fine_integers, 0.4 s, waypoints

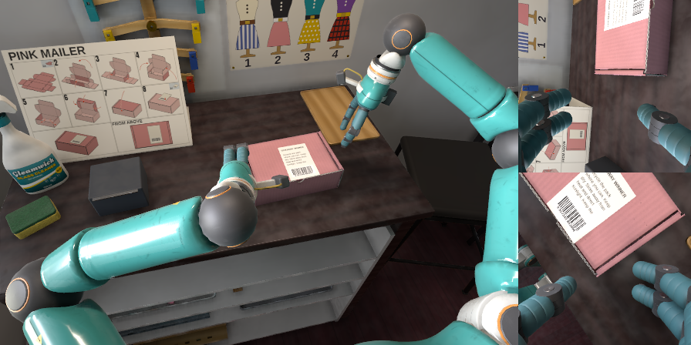R 548 -259 167, 2 25 -97, 75 -64 -15, 50, tips 0 -34 145, 12 33 147, -12 33 147. L 497 22 196, 74 -34 -59, -60 7 -80, 59, tips 0 39 146, 12 -37 147, -12 -37 147. Base. Camera 113 152 662, 61 -26 -75, -38 -92 1
54824,-25941,16659,-26536,-12023,-1848,4961,0,-3394,14528,1151,3299,14695,-1151,3255,14665,49712,2184,19595,-15245,19524,-11211,5884,0,3854,14581,1152,-3748,14686,-1151,-3733,14687,0,0,0

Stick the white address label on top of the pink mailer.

54263,-30739,18701,-25574,-11590,-2601,5016,0,-3420,14523,1151,3336,14687,-1151,3291,14657,49694,2183,19604,-15247,19519,-11202,5945,0,3884,14584,1151,-3785,14689,-1151,-3769,14691,2,-3,0
